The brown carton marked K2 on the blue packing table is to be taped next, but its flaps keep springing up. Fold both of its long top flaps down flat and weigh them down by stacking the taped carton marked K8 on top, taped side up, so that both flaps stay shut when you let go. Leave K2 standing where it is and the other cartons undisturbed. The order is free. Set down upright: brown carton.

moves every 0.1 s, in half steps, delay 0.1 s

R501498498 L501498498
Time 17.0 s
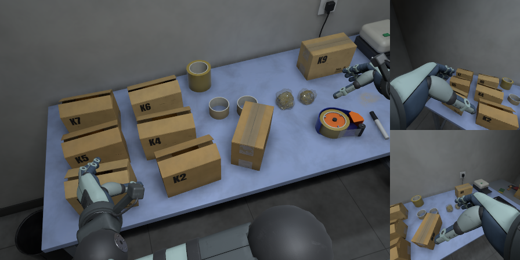C551 R577630388433567533550509586081t513490603i518589604m503590605r489590602e654602324 L452627330527560575588516455080t513510603i518411604m503411605r489410602e519587278

R501504498 L501504498
R501518498e499518502 L501518498e499518502
R500532497e500536500 L501534498e500536500
R500544497e499544502 L501544498e499544502
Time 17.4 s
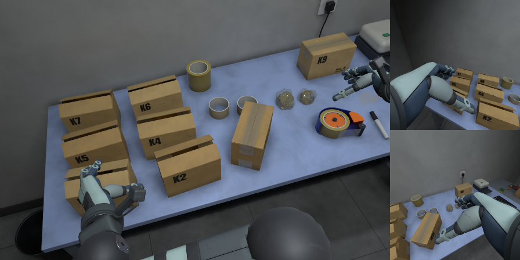C551 R577635388433567532550509586081t513490603i518589604m503590605r489590602e654606324 L452631330528560575588516455080t513510603i518411604m503411605r489410602e519591278

R501550498e500544503 L500550497e496542502
R501546498e502542501 L501546496e496540502
R501538496e500540500 L502538497e499540502
R501536496e500540500 L501536498e502540501
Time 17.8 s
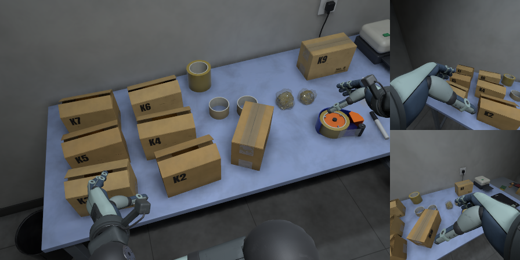C551 R577645388433567533550509586081t513490603i518589604m503590605r489590602e654615324 L452641330528560575588516455080t513510603i518411604m503411605r489410602e518600279

R501534498e498540499 L501534498e500540500
R501524498e497534498 L501522498e503538500
hold
L501500496
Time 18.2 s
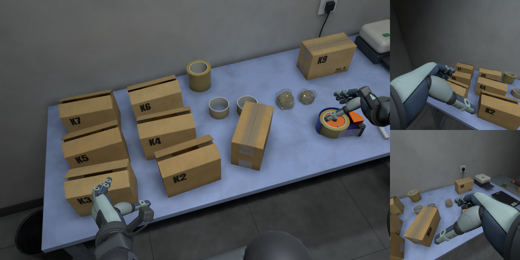C551 R577651388433567532550509586081t513490603i518589604m503590605r489590602e654622323 L452647330528561575588516454080t513510603i518411604m503411605r489410602e519607278

hold
hold
hold
Lt501500500i500499500
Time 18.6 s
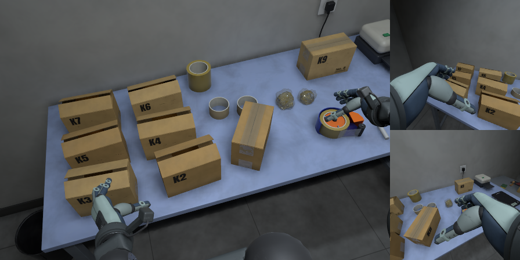C551 R577650388433567533550509586081t513490603i518589604m503590605r489590602e654622323 L452647329528560575588516455080t513510603i518411604m503411605r489410602e519607278

Lt515490502i502492496m500495499r500499500
Lt538466498i505480489m500483496r498491497
Lt547439483i509473482m501471489r495479489
Lt532430470i509476481m501466480r493475485
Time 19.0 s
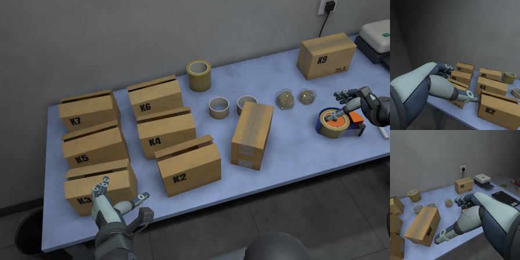C551 R577650388433567533550509586081t513490603i518589604m503590605r489590602e654622323 L452647329528560575588516455075t549482602i522394596m503394602r488401599e519607278

Lt510447473m501476482r494478483
Li503492491r496485485
Lt494488494i501494493m501494494
Lt495494498
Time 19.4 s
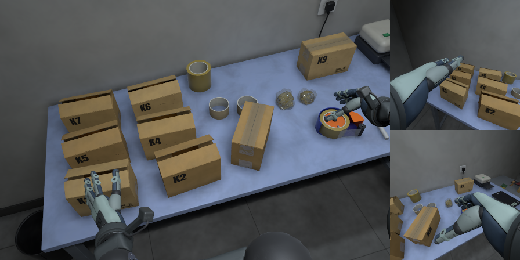C551 R577650388433567533550509586081t513490603i518589604m503590605r489590602e654622323 L452647329528560575588516455043t560430576i528379581m504370583r481377580e519607278

Lt498496497
Rt502501501i500502499
Rt519511502i502511495m500507499r500502499
Rt542540495i506519489m501519495r498512496
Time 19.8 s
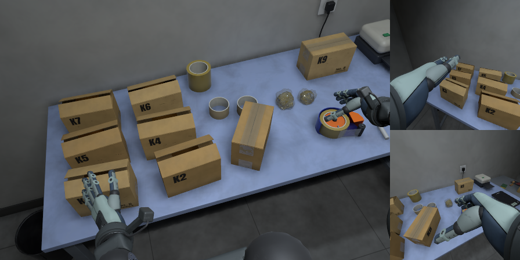C551 R577650388433567533550509586081t517492604i518591604m503591605r489590602e654622323 L452647329528560575588516455041t557426573i529378579m505368582r481376578e519607278

Rt545566479i510530478m501531487r495524487
Rt528568470i509522482m501534479r492528480
Rt507548474m501523482r493522481
Rt497525484i502507491m501511488
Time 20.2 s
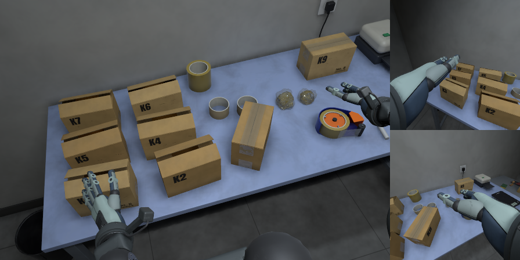C551 R577650388433567533550509586050t562561580i528618584m504629586r482619584e654622323 L452647329528560575588516455041t558426573i529378579m505368582r481376578e519607278

hold
Rt497506497
R500500500i500500499m500500499r500497504 L500504507503500500500i500502502m500503503r500504505
R497504505500496503500i500498502m500497503r501493507 L498516528505500496500i500505505m500506507r500507508
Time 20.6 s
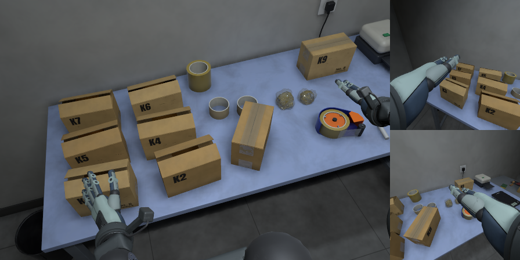C551 R577651388433567533550509586039t559573573i528620582m505629586r481623580e654622324 L452647330528560575588517455040t558426573i528378579m505369583r481377579e519607279

R494510513499494504500i500495505m500494506r501491510 L494530550510502492500i499507508m500508509r501509510
R492514519498492506500i499495505m500494505r501491509 L495542570515502489500i499506506m500509509r501505506
R489516519498488506500i499495504m500495504r501496504 L494546581519500487500i499505504m500505505r501505505
R489518522500488507500i500497502m500497502r501497503 L500546588520500485500i500503502m500504504r500504504
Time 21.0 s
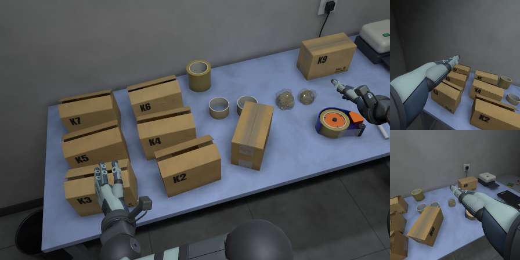C551 R575654392429564527544511589029t558574573i527611591m505619596r482613590e656625327 L451655345533549581588514455030t558426573i527389591m505378593r482385589e511609286

R488518524499488509500i501506494m500506494r500500499 L507542588520502485500i500498497m500503503r500503502e464528558
R488518524499486509500t499501499i500502497m500502498r500495503 L513540590520500485500i500497497r500502502
R489520526499486509500i499496502m500495503r501489507 L519538591521500483500
R488520528499486509500t498502499i498489507m500487508r502481511 L527532590523500484500i501497497
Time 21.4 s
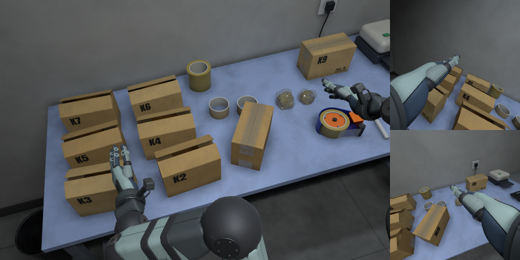C551 R572658398422560519534515593026t557574572i527609593m505616598r482608594e658631332 L453664366539531586589510456028t558426573i527390592m505381596r482388592e504616298

R485520528498484510500t497502499i499492505m500490506r503480510 L533528589521500483500r500501500
R484520530498482510500t501499501i501506494m500508493r499509494 L538524588520500482500
R484522530498482510500t502498501i502509493m500512491 L548520585520498482500
R483524532499484512500 L556516581518496481500i500497497
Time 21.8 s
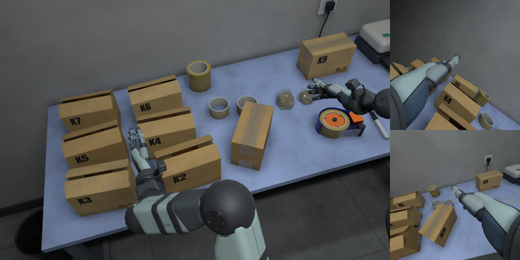C551 R568663405416554507520519596021t557575573i526605596m505612602r483606595e659637338 L462669387542512590590504457028t558426573i527390592m505381596r482389592e507623309

R481524533499482512500i501505495m500507494 L565512575517496480500i500495495m500501501r501503503
R483524535498482510500i500504496m500505496 L571508569513496478500t498499499i500500499m500507505r501509506
R482526536496482512500i500504496m500504496 L577506561510496475500t498498499i499505503m500514508r502515509
R478528536498480513500m500503497 L584502551507494476500t497498499i499508505m500517509r502517508
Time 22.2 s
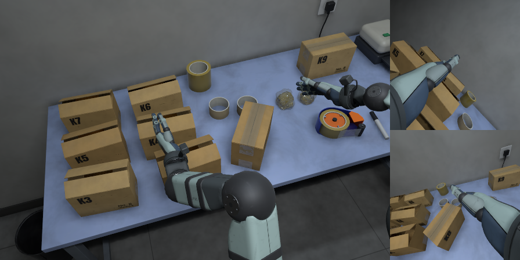C551 R563669413412547494505522597026t558574573i527607594m505616599r482611592e658644345 L478671403541495591591493459023t556425572i527392593m505388601r483397597e515624312

R476530537498480513500 L589502543502492472500t502501501i501496496m500494495r499492494
R478532538498480513500 L595500535498490472500
R478532538499480512500m500503497 L596500521493490471500e522496496
R478532536499482512500 L592504508487490469500e521494495
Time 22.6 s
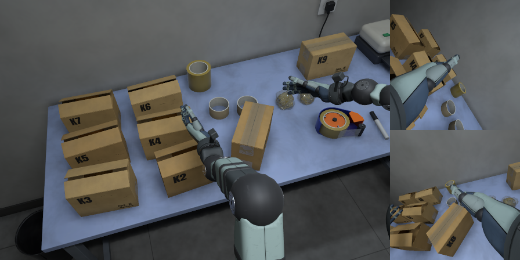C551 R558676421410538479487524596026t558574573i526608594m505615599r482611592e652651352 L499672411534488593589473464026t558426573i527391593m505383597r483390592e518622310

R480530532499484512500 L587508498483490471500r500498499e507494493
R481530531498484510500 L578508489481490472500i500497497
R482528526498486510500 L568510484480492473500
R484526523499488509500 L561512479478492475500e503494492
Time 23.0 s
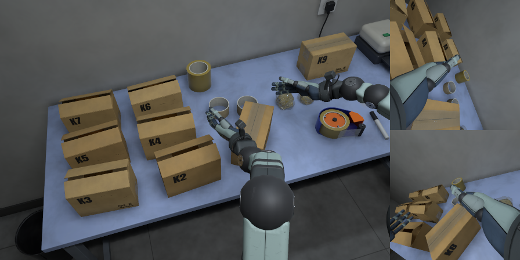C551 R554682428411530467473523593026t558574573i526608594m505615599r482611592e644660359 L517674410525495597583449476027t558426573i527390592m505382596r482388591e522620307

R485526521498488506500 L557514474477492474500e488496496
R483524520498488506500 L551516472477494474500
R485524519500490507500 L545516471477494474500
R487522518500492507500 L542518468477494477500
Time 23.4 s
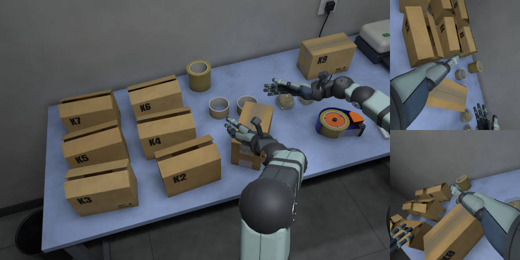C551 R551688433413525458463523590026t558574573i526608594m505615599r482611592e634668364 L528678405519508598572431492027t558426573i527390592m505382596r482388591e520618305

R490520515498492506500 L536516469478496480500
R491516509499494504500 L524514476483496483500
R493510503500496503500 L514508483489498488500
L507504490
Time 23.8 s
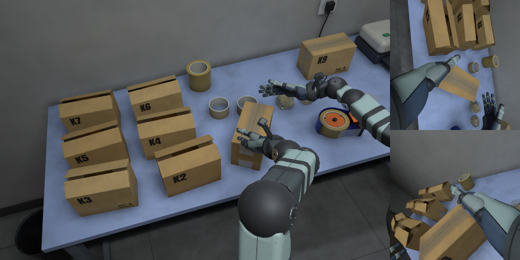C551 R549692436414521454458522588026t558574573i526608594m505615599r482611592e625674365 L534682400518519596562422504027t558426573i527390592m505382596r482388591e519617303

R500498497 L501500496498500499500
hold
hold
hold
hold
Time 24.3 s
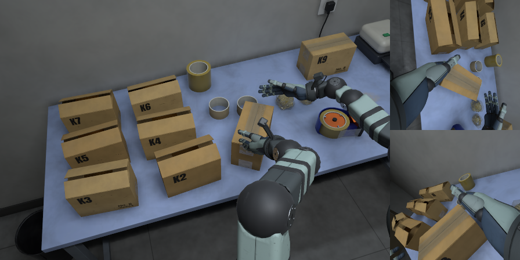C551 R550692437414521454458522588026t558574573i526608594m505615599r482611592e625675365 L535682400518520596562421504027t558426573i527390592m505382596r482388591e519617303

R497498490 L498498496
R497496490
hold
L498498496
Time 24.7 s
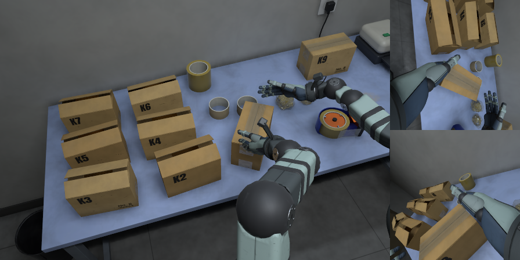C551 R549692436414521454458522588026t558574573i526608594m505615599r482611592e626674365 L535682399518520596562421504028t558426573i527390592m505382596r482388591e519617303

hold
hold
hold
hold
hold
hold
hold
hold
hold
hold
hold
hold
Li500499498
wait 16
R499520494 L503520502
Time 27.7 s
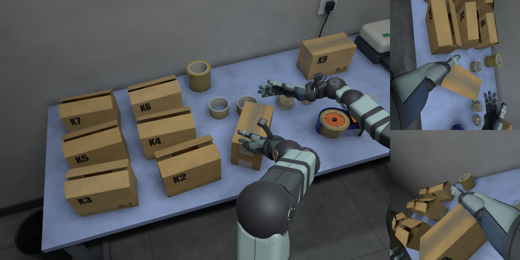C551 R549692436414521454458522588026t558574573i526608594m505615599r482611592e626674365 L534682399518520596562421504027t558426573i527391592m505382596r482388591e519617303

R499544494 L504540508
R500560497 L505554511
R498564496 L506560509
R497560493 L505558506e503536541
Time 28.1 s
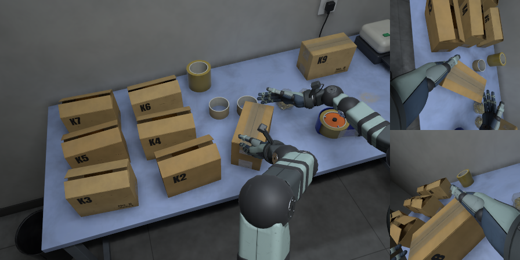C551 R549704436414521454458522588026t558574573i526608594m505615599r482611592e625681366 L536694402518520596562421504027t558426573i527390592m505382596r482388591e521622310

R498550489 L502550504e493536541
R492530480 L503532510e496530534
R490514473 L506514519e503524524
R492504473 L509504521e503522519
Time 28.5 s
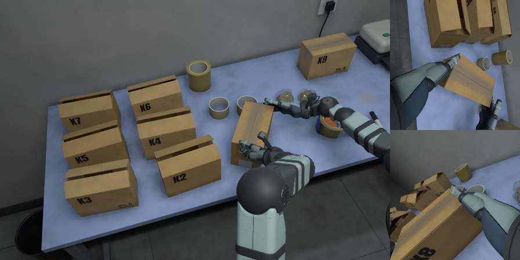C551 R548712433414521454458522588027t558574573i527609593m505616599r482611592e628684365 L537701405518520596562422505028t558426573i527390592m505380594r483388591e521628317

R491500471498500499500i500502498m500503497 L509500521i500498497e499520519
R489500478i500500499m499501497 Li500499498m499503503e497516515
Ri500498499 Li500500499m498505505r499503503
Rm499499498r500498502 L503500510i499500499m498506506r499504503
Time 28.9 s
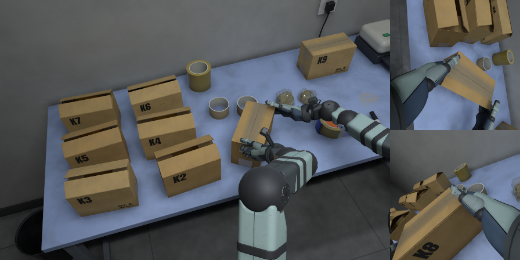C551 R548712431413522456460522589031t558574573i527614589m505620594r482614590e631682365 L538702406516522596563423507031t558426573i528387590m506378592r483386589e521630318

Ri500496500r500497503 Li499501498m498507506r499505504
Ri500495502m500498501r500495504 Lm498508506r499505504
Ri500494504m500497503r501494505 Li499500497m498508506r499505504
Ri500494505m500496504r501493506 Li499501499m497509507r499506504
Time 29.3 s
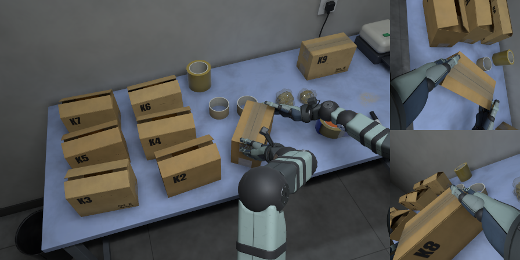C551 R548712431413522456460522589031t558574573i527614586m505621592r482615588e631682365 L538702407516522596563423507030t558426573i527388588m506378593r483386590e521630319

R490488486i500493506r501492506 L504486505i500501502m497510507
R490470486i500493507m500495504r500491506 L505470506i500501503
R490450486i500493507m500495504r500491507 L505448506i500501503m498511508r500506505
R490434483i499493507m500495504r501491507 L504428505m500511508r501506505
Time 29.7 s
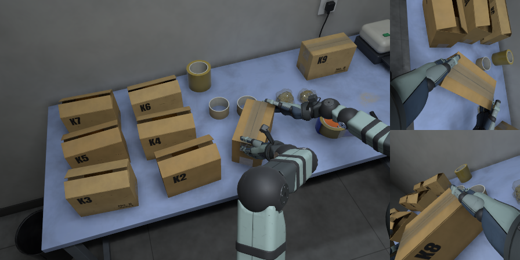C551 R548707431413522456461522589030t558574573i527613588m505620594r482614589e633679365 L538697407517523596563422508030t558426573i527388589m503379593r481387590e521628316

R490432483i499492507m500495505r501490507 L504428505i500503503m500512509r501507505
R490442483r501490507 L504438505i501503503m501513509
R489464485i500491506r501490507 L504458508m501513509r502507505
R489484485r501490507 L504478508i501503502m501513509
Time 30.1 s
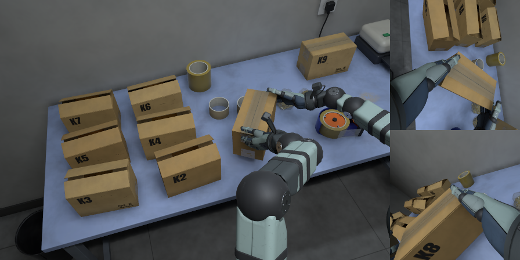C551 R548695431413522457461522590029t558574573i527612590m505619596r482613590e634672364 L537685406516523596563422508029t558426573i527389590m503380594r481388591e520623312

Rr501490507 Lm501513509
Ri499492506r501490507 Li500503502r502506505
Ri499492506m500496503 Lm501513509
Rr501489507 L507490507m501514509
R487478481i499491506 L506472509
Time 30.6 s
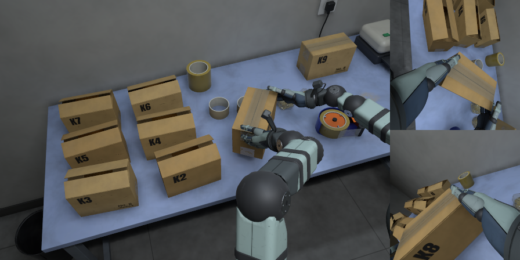C551 R548695432412522457462522590029t558574573i527611590m505618596r482612591e634672364 L537685406516523596563422508028t558426573i527390591m504380595r482389592e520623311

R487454481 L504448508r502506504
R485426480 L504420505m501514509
R483406476m500496503 L499400504510506497500
R471400465499500502500r501490507 L482396497510512497500i499502501
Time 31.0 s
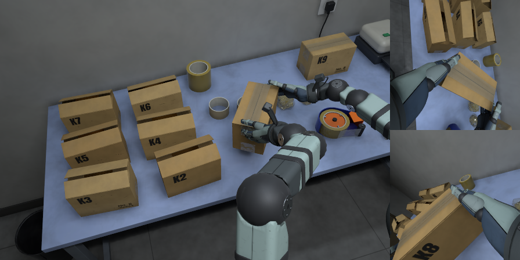C551 R548683432412522457462522590028t558574573i527611591m505618596r482611591e634665363 L537673406516523596562422508028t558426573i528390591m505381595r482389592e519619306

R454406453497506500500 L464402489507520497500m500514509
R436426441497512500500 L439422482507526497500m500515509
R422450430497520500500r501489507e505464486 L419446473510534497500m500515510
R414472425497524500500i499491506m500496502e497474490 L411468470508538496500
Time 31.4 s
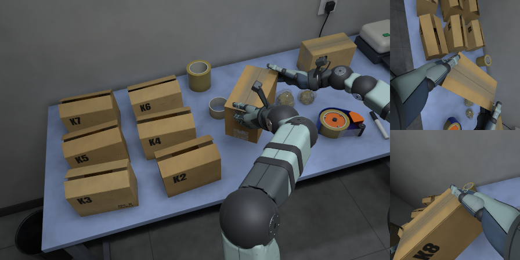C551 R540666425407522469474522594028t558574573i527611591m505618596r482612591e637654359 L526656402528524593563422501028t558426573i527390591m505381595r482389592e502614293

R409486421499524502500 L408484467508540496500i499501501r501505503
R407494420499524502500m500497502r501489507 L410492468508540496500
R405496419497526500500 L411494470508540496500
R404496418499526502500 L411492470508540496500i499501501
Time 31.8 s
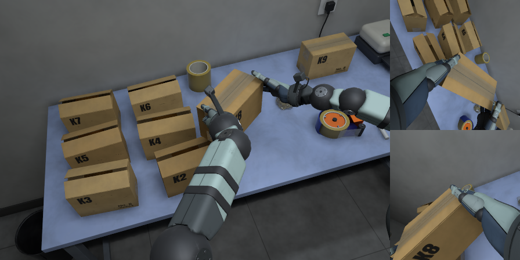C551 R524664413403522493498522598028t558574573i527610591m504617596r482611591e631646357 L504654393550523583561422485028t558426573i527390591m505381595r482389592e478619280

R402496417499526502500 L411492470508542496500m501516510
R401498418498526503500m501498502 L412492472508542496500r502504503
R397498420498526503500 L412492472506542495500m501517510
R396502422498528503500r501489508 L415496475506542495500
